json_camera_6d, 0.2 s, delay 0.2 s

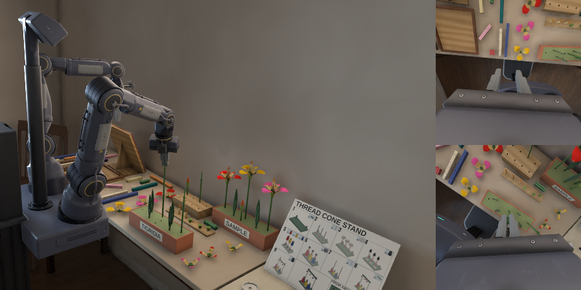R -216 72 1658, -4 81 58, 99 11 -8, 4. L -477 -127 1890, -9 95 30, 69 27 -67, 32. Base. Camera 925, 8 -95 -30
{"right": {"position": [-0.216, 0.072, 1.658], "rotation": [0.135, -0.572, 0.809, 0.990, 0.113, -0.085], "gripper": 0.004}, "left": {"position": [-0.477, -0.127, 1.890], "rotation": [0.720, -0.150, 0.678, 0.689, 0.275, -0.671], "gripper": 0.032}, "base": [0.000, 0.000, 0.000]}

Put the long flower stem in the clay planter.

{"right": {"position": [-0.224, 0.085, 1.662], "rotation": [0.135, -0.571, 0.809, 0.990, 0.113, -0.085], "gripper": 0.000}, "left": {"position": [-0.477, -0.127, 1.890], "rotation": [0.720, -0.150, 0.678, 0.689, 0.275, -0.671], "gripper": 0.032}, "base": [0.000, 0.000, 0.000]}
